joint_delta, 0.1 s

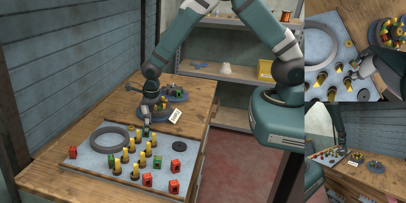R joints -8 38 111 31 79, 513 100 44, -20 57 -80, 26 -76 -60, 15, tips 16 26 123, 17 69 108, 6 44 74. Torso joints 656. Base. Camera 270 846 571, 25 -85 -46, -95 -30 3

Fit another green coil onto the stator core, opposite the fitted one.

R500500500500500512t499492500i499500500m500500500 B500500500
